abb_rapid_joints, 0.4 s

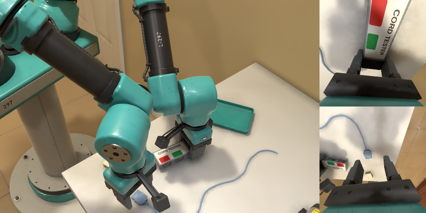R joints -9 48 89 -25 46 -151, 707 -186 94, 4 5 -100, -5 -100 -5, 52. L joints -18 60 84 -27 46 104, 707 38 19, 0 0 -100, -91 42 0, 46. Camera 973 -441 731, -43 55 -72, 78 62 1
T_ROB_R: MoveAbsJ [-8.7,47.6,89.2,-24.6,46.4,-151.1], vmax, fine, tool0;
T_ROB_R: g_MoveTo 52.0;
T_ROB_L: MoveAbsJ [-18.3,60.2,83.9,-27.2,45.7,104.0], vmax, fine, tool0;
T_ROB_L: g_MoveTo 45.6;

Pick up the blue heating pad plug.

T_ROB_R: MoveAbsJ [-8.9,48.7,88.6,-24.9,46.5,-150.6], vmax, fine, tool0;
T_ROB_L: MoveAbsJ [-17.2,58.5,78.5,-13.5,55.9,90.6], vmax, fine, tool0;
T_ROB_L: g_MoveTo 35.6;
